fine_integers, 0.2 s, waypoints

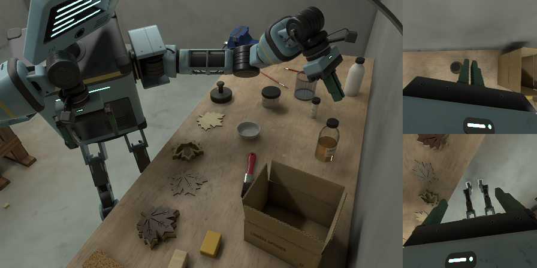R 365 13 239, 0 0 -100, 0 -100 0, 110. L 530 668 273, 50 29 -82, 50 -87 0, 6. Camera 1049 144 751, -73 19 -66, 33 94 -9
36540,1262,23857,-31411,7,4,11000,53046,66766,27298,-27567,-7379,-8786,619

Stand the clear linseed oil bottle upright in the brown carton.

36522,1284,23862,-31414,11,1,11000,51778,67556,24575,-27573,-7391,-8806,4000
